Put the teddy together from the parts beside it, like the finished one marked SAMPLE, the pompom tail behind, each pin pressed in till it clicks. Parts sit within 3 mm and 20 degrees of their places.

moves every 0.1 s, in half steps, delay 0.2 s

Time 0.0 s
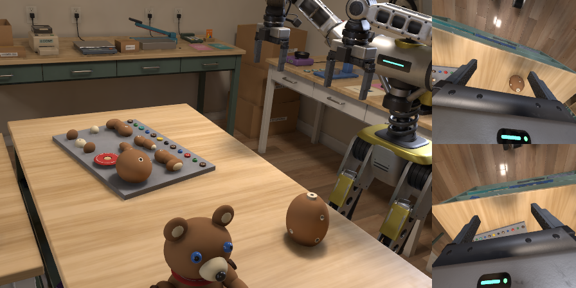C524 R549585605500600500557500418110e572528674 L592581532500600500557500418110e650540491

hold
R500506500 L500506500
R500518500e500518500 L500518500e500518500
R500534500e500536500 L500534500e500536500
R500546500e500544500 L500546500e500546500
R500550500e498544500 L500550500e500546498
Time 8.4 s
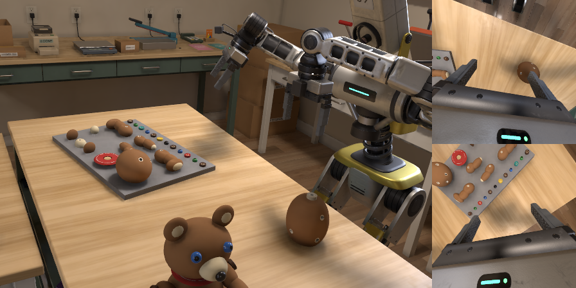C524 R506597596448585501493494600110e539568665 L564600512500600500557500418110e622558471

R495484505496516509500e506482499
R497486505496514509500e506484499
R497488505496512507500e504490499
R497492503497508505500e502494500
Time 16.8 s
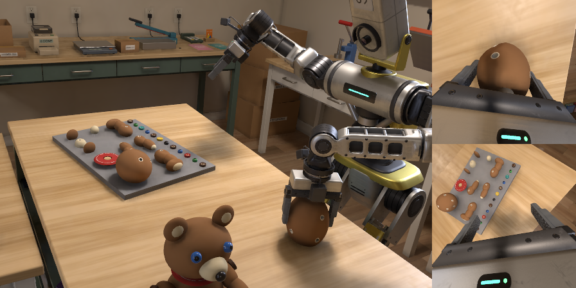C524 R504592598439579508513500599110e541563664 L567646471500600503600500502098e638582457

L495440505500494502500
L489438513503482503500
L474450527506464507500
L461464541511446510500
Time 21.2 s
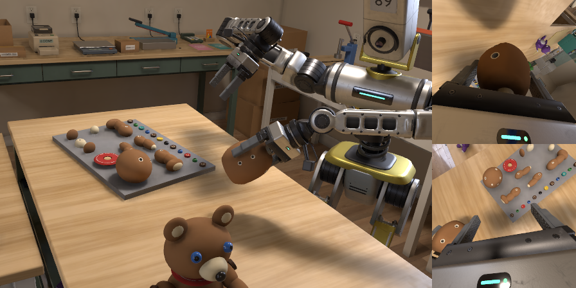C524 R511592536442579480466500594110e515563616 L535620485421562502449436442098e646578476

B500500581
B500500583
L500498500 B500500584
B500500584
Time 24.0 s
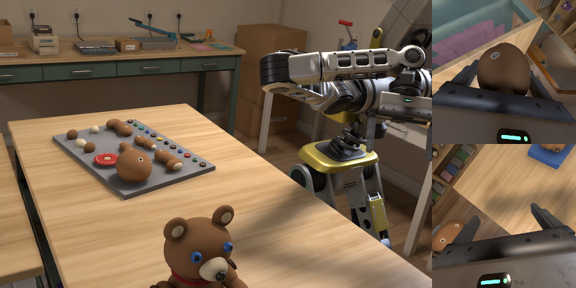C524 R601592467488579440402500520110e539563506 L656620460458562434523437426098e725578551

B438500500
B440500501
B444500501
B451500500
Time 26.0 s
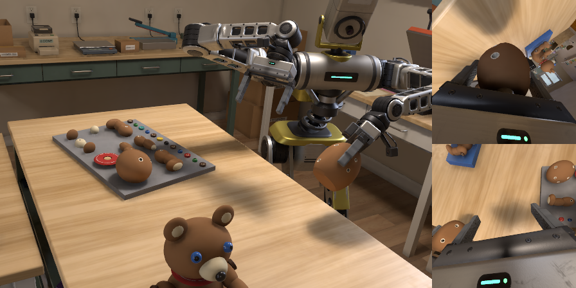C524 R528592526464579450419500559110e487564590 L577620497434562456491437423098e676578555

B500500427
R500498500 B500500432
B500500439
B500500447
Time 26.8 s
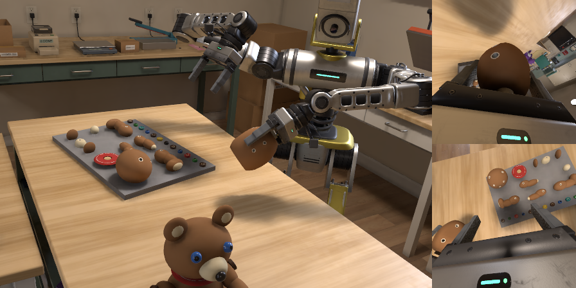C524 R495592561449579466445500584110e479564635 L530620517423562482465436431098e643578536

R501500498 L503498497500500502500
hold
hold
R500500502 L500496502
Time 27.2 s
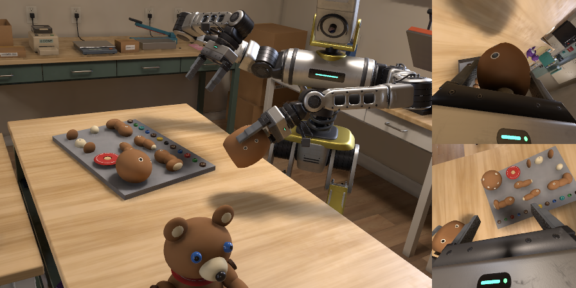C524 R494592562448579467447500585110e480563637 L528620518423561484464436432098e642578535

hold
hold
hold
R493518506504500493500
R485542514509500485500
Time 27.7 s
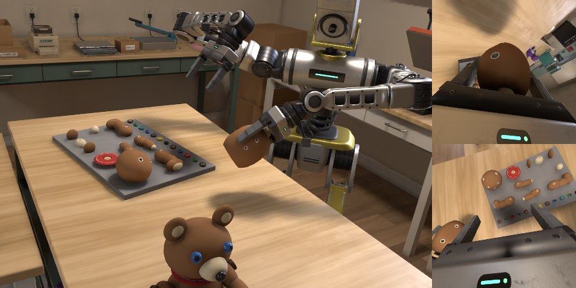C524 R494592562448579467447500585110e480563637 L528620518423561484464436432098e642578535

R471574526516500475500
R461600535522500465460
R456616538525500461460
R455620542527500458460
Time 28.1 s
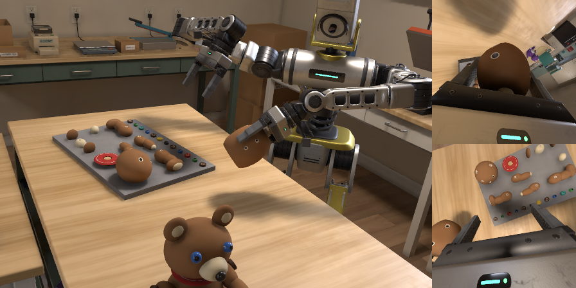C524 R488607567463590477447500585106e477574643 L528620518423561484464436432098e642578535

R458614539527500460460
R462606536524500463460
R472588528516502473500
R484566518511502485500
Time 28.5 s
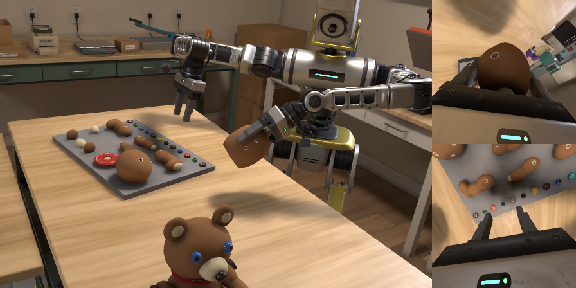C524 R479632576493600495447500585029e476586650 L528620518423561484464436432098e642578535

R494540508505500495500
R498522500
R500510500
R500502500500500500500
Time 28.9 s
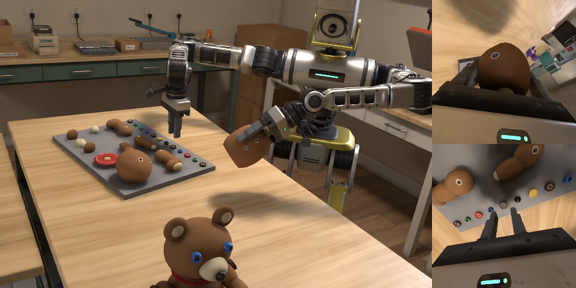C524 R477642578500600500447500585029e476587650 L528620518423561484464436432098e642578535

hold
hold
hold
R500512500
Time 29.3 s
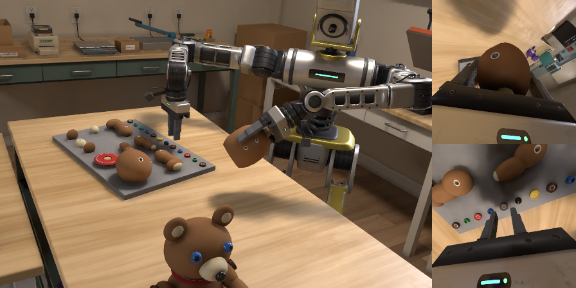C524 R477643578500600500447500585029e476587650 L528620518423561484464436432098e642578535

R500526500
R500534500
R500536500
R500526500
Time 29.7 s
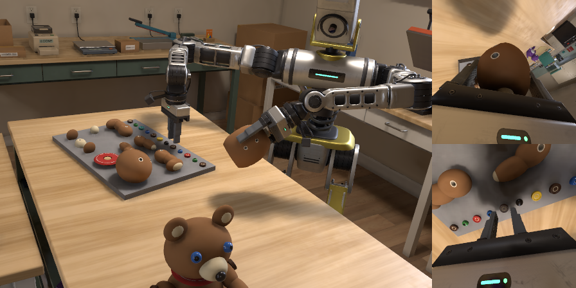C524 R477647578500600500447500585029e476587650 L528620518423561484464436432098e642578535

R500516500
hold
hold
hold
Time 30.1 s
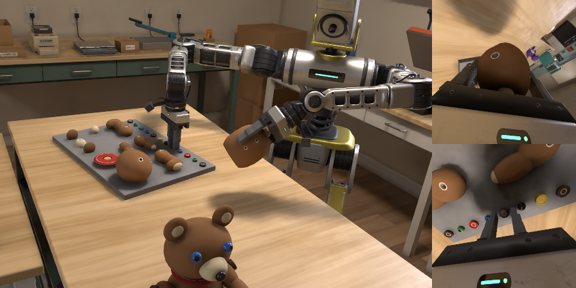C524 R477652578500600500447500585029e476587649 L528620518423561484464436432098e642578535

R500500500500500500471
hold
hold
hold
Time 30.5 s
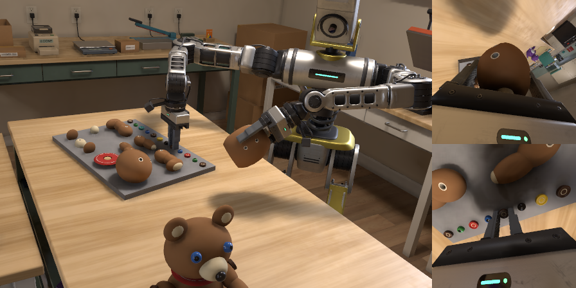C524 R477652578500600500447500585020e476587649 L528620518423561484464436432098e642578535

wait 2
R500494500
R500486500
R500474500
R498462499
R482452486
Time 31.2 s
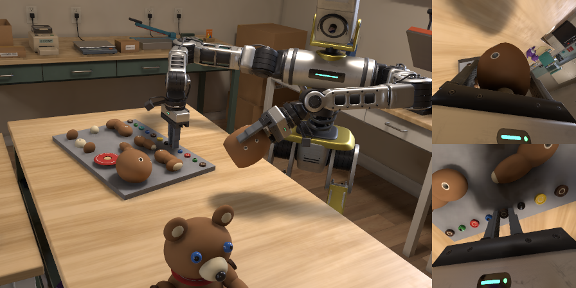C524 R476649578500600500447500585020e476587650 L528620518423561484464436432098e642578535

R461446469
R435448448
R414454431
R410466428
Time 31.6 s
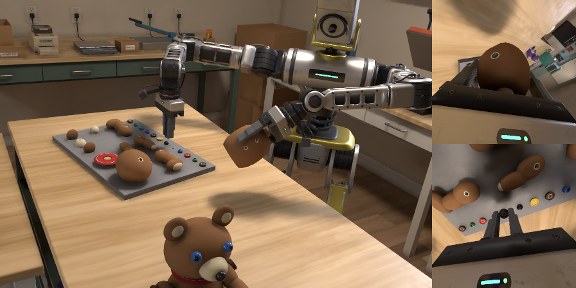C524 R466636570501600500447500585020e476583643 L528620518423561484464436432098e642578535

R417476432
R441496453
R464512472
R481520488
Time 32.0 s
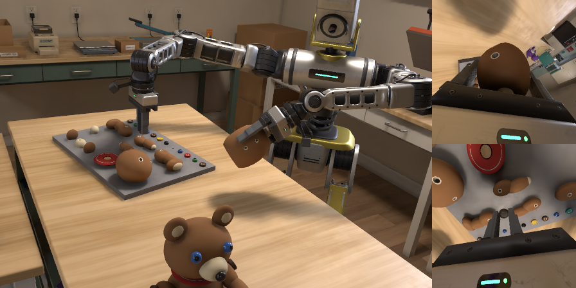C524 R450633558501600501447500585020e477576625 L528620518423561484464436432098e642578535

R493516496
R500510500
hold
hold
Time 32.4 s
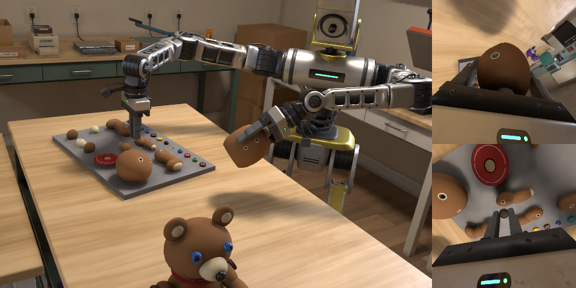C524 R449636556500600500447500585020e478577622 L528620518423561484464436432098e642578535

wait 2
R493508498
R488516495
R490522492
R490524494
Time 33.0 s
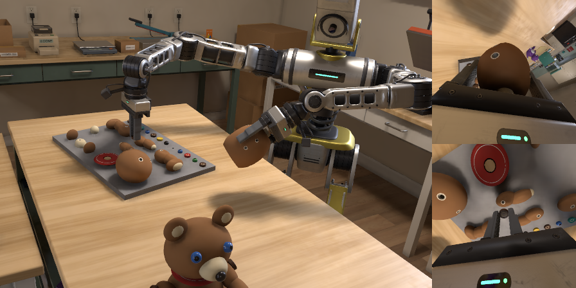C524 R448637556500600500447500585020e478578621 L528620518423561484464436432098e642578535

R493522498
R498518499
R500518500
R502520500
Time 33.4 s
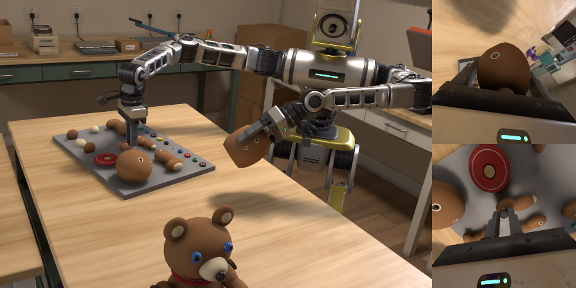C524 R446643555500600500447500585020e478579619 L528620518423561484464436432098e642578535

R500518500
R500514500
hold
hold
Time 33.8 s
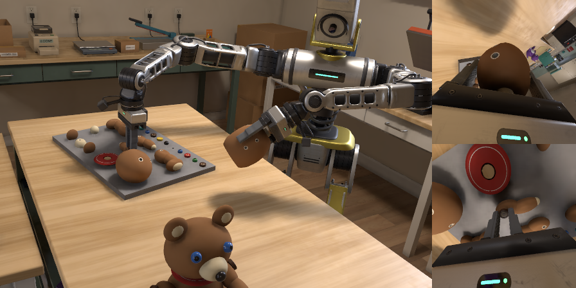C524 R446645555500600500447500585020e478580619 L528620518422561484464436432098e642578535

R500508500
R500502500
R500490500
R500474500
R504456499498496500500
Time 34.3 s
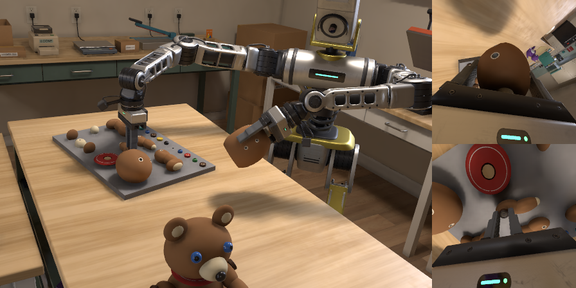C524 R446644555500600500447500585020e478580619 L528620518423561484464436432098e642578535

R514446497498488500500
R534440489495468497500
R557436481493448496500
R579434476489428497500
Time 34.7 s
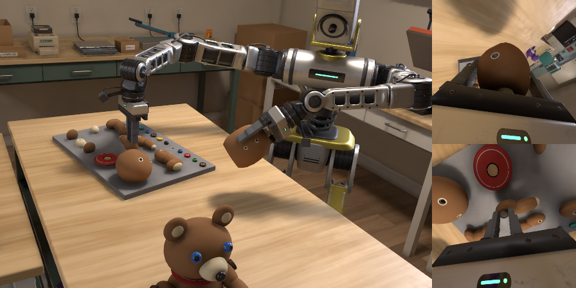C524 R449635554500600499441501581020e478577621 L528620518423561484464436432098e642578535

R594436470484414496500
R599438469483410496500
R599438469481408499500
R599436469478408502500e505480495
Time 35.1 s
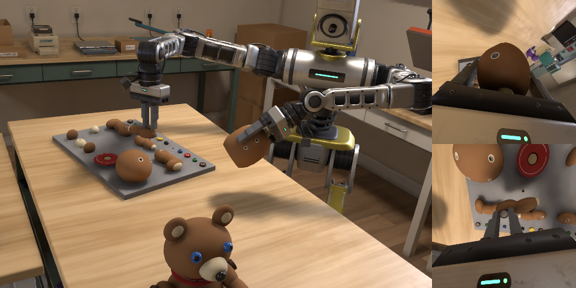C524 R466621548506599491407509536020e478574624 L528620518423561484464436432098e642578535

R599436469476410504500e508476490
R601436468475410508500
R601438468473410509500
R599436469472412511500
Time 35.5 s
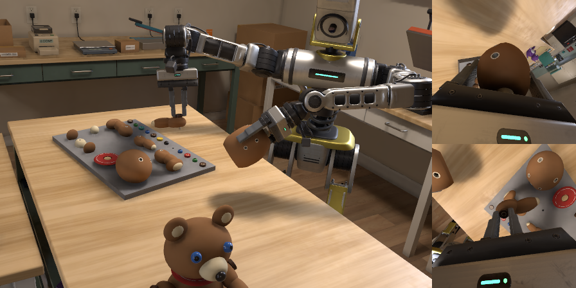C524 R490606540513597479409504459020e479570622 L528620518423561484464436432098e642578535

R597438469472414513500
R592446471472422513500
R582460473476434512500e516480473
R558482477484454508500
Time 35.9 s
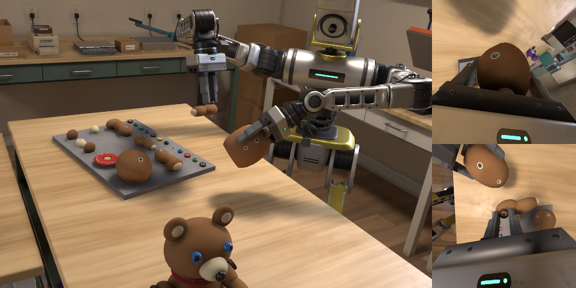C524 R512592533520593470452483414020e482566615 L528620518423561484464436432098e642578535

R539502482491474504500
R522512488494490501500
R511512493
R503506497500500500500
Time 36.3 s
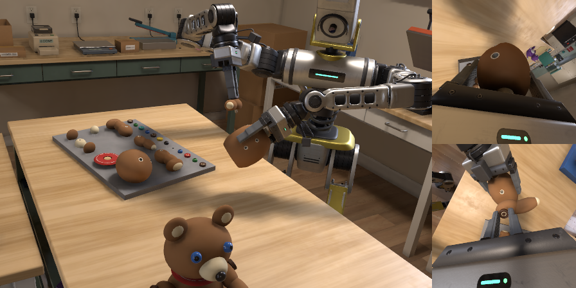C524 R521591529523592467474473407020e484564611 L528620518423561484464436432098e642578535

hold
R500500500
hold
hold
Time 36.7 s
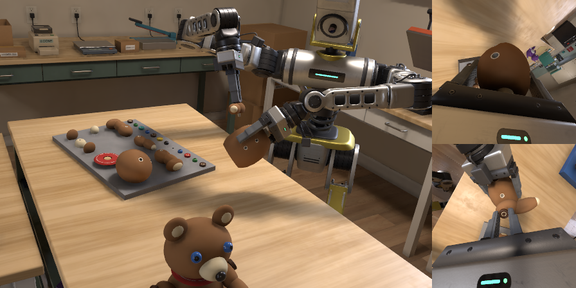C524 R522592529523592467474473407020e484565611 L528620518423561484464436432098e642578535

hold
R510502498
R519506493500498500500
R526512489
R526514489498498500500
R519516493
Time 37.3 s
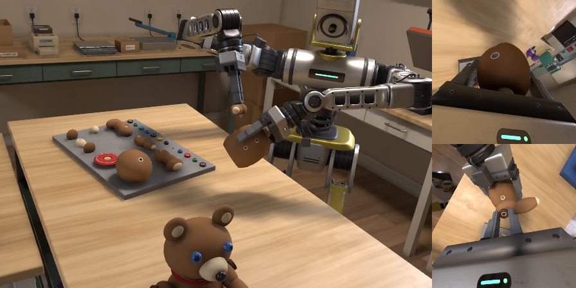C524 R524593528523592467475473407020e485564609 L528620518423561484464436432098e642578535

R511516493
R505516495
R505516495
R505518495 L499490502
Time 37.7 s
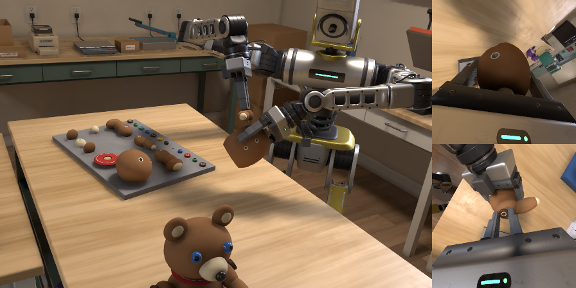C524 R528597526523591467475472407020e486565607 L528620518423561484464436432098e642578535

R505518495500498500500 L497484505
R505518495 L494476508
R505522495 L490472511499502504500
L490470511
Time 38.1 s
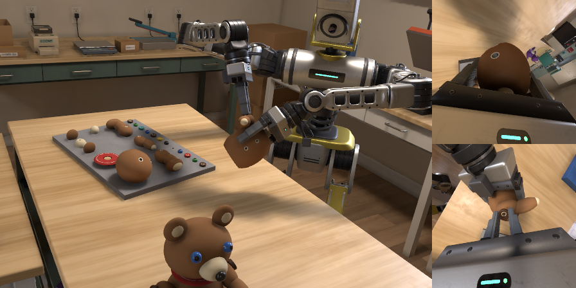C524 R528599525524591466476472407020e486566607 L529621518424562484463437431098e642578535

R501520498 L492474510
R500514500 L494480508
R499508502 L497486505
L499488502499502504500
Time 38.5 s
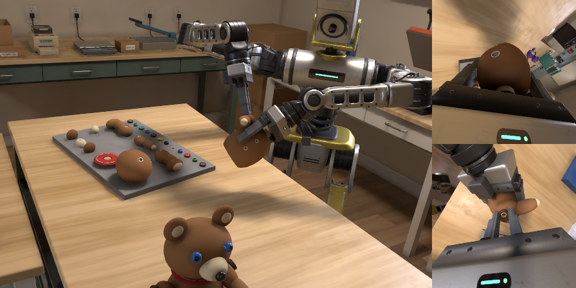C524 R529599525524591466476472407020e486566606 L528620518423562484463437431098e642578535

L499488502
R500508500
hold
R500508500502500500510
R500508500502500500506
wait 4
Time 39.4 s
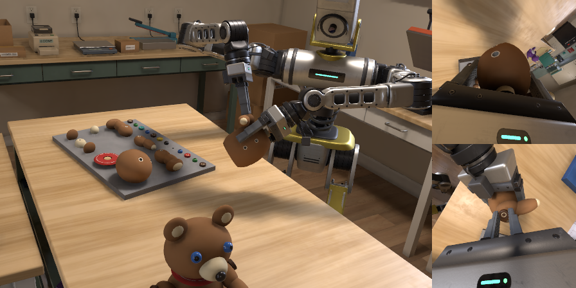C524 R528599525524591466476472407020e486566607 L528620518423562484463437432098e642578535

hold
R498504500500498498500 L500496502
R499500502499496496500 L502500500
hold
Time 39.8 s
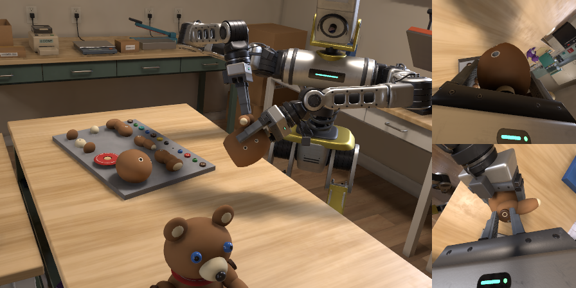C524 R528599525525591466476472407025e485566607 L528620518423562484464437431098e642578535

R498498500
hold
hold
R500500500500500500474 L500500500
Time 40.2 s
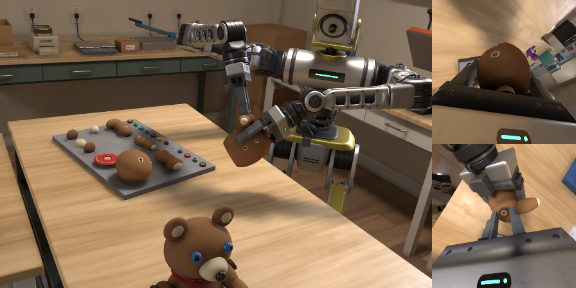C524 R528599525526591466477472407026e485567607 L528620518422561484464436432098e642578535

hold
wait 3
R500496502
R499492504
R499492504
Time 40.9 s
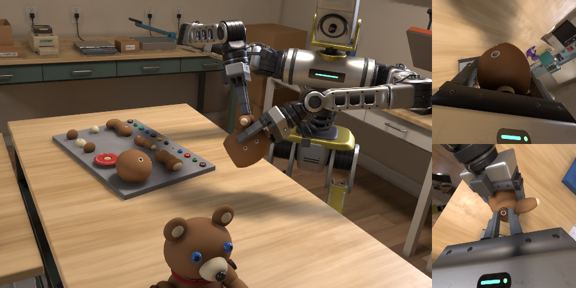C524 R528599525526591466477472407020e485567607 L528620518422561484464436432098e642579535

hold
hold
hold
R497490505
R494480508
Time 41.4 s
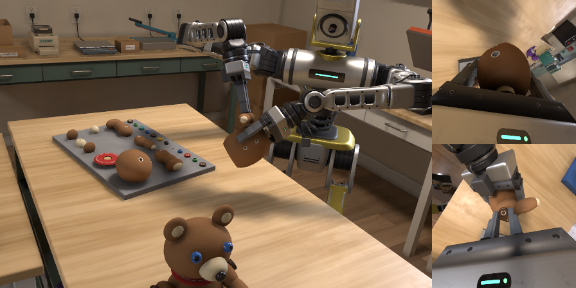C524 R528598525526591466477472407020e485567608 L528620518422561484464436432098e642579535

R484478510
R476482510e496492516
R473486509
R477488508
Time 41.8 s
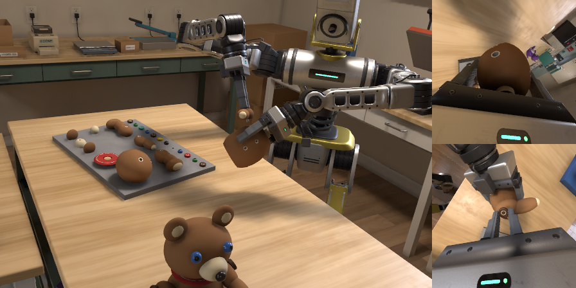C524 R525594527526591466477472407020e484565610 L528620518422561484464436432098e642578535

R485494506
hold
hold
hold
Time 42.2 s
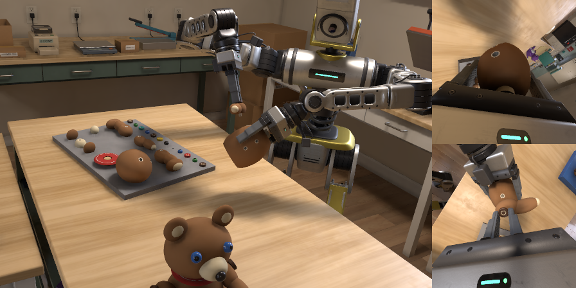C524 R521592529526591466477472407020e484565612 L528620518422561484464436432098e642578535

hold
R512502497500498500500
R521504493
R528508489500496498500
R528510489
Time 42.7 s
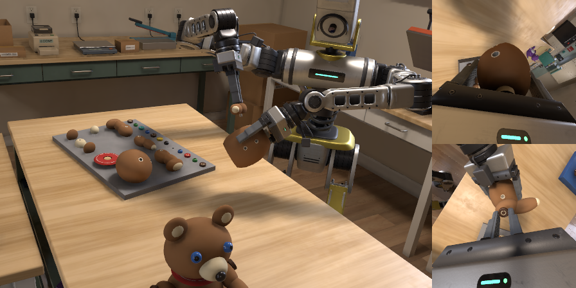C524 R524593528526591467478472407020e484565610 L528620518422561484464436432098e642578535

R520512491500498500500
R511514493
R505516495
R503518495 L500496502
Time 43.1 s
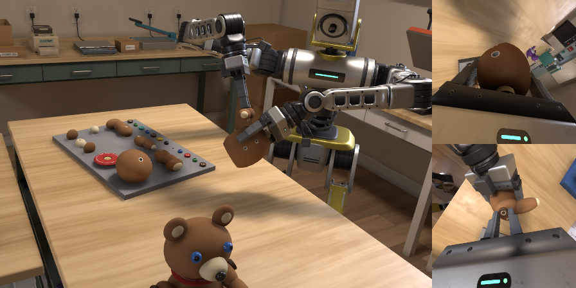C524 R528595526527590467479472406020e485566607 L528620518422561484464436432098e642578535

R505520495 L499488504
R507520494 L496478507
R505518495 L494476508
R505522495 L490470511499502504500
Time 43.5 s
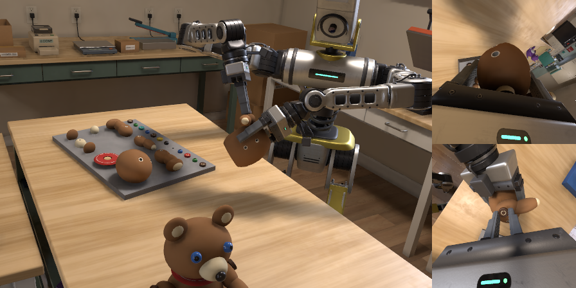C524 R528598525527590467479472406020e485567607 L529620518423562484464437431098e642578535

hold
R501522498502500501500
R500518498 L496478507
R500512500 L495484505
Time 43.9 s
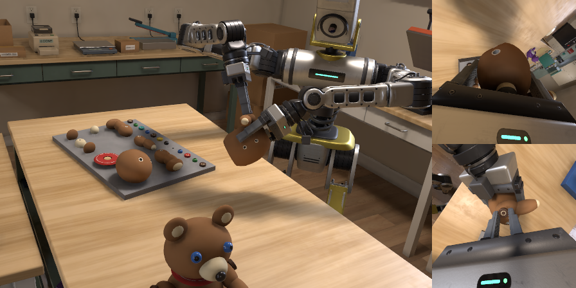C524 R529599524528590467479472406020e485567607 L528619518424563484463438431098e641577535

R498508500 L497488503
R499504502502500501510 L500492502
R499504502502500500506 L500494502
hold
L500496500
